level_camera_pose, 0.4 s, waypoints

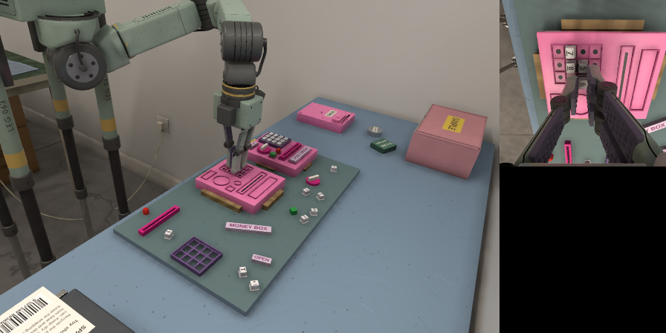R -7 383 651, 0 100 1, 83 1 -56, 9. Base. Camera 451, 3 52 85, 100 -6 0
R498596413500600501583501444009 B500500500

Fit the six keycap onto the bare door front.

R498598413500600502583501444007
